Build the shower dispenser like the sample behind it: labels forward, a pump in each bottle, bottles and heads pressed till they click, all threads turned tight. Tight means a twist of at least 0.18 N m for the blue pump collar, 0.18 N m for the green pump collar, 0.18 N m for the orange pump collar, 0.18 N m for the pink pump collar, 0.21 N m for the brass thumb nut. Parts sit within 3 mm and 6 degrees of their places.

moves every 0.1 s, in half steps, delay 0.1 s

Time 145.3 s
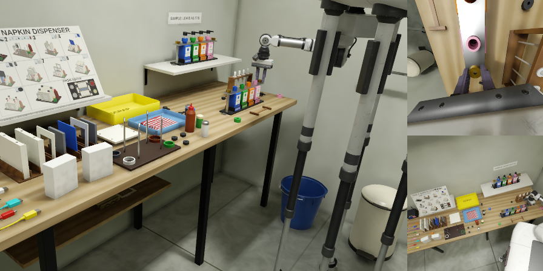C522 R589615758500600500416500554025e676557733

R500498502500596500500
R500498500500574500500e500500500
R500498500500542500500
R500498500500516500500
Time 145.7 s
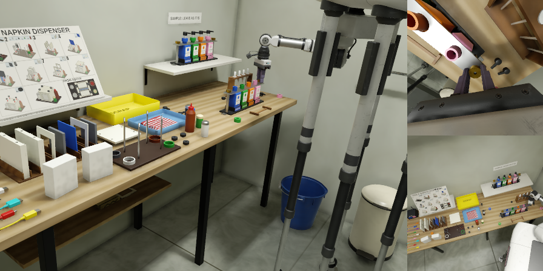C522 R589615758500600500474500597025e676558733

hold
hold
R500498500500500500512
hold
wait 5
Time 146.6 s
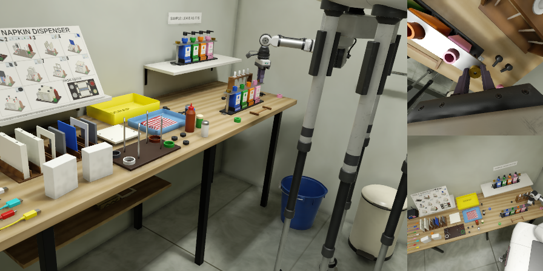C522 R589615758500600500477500597025e676558733

hold
R500500500500496500500
R500500500500472500500
R500500500500444500500e500498500
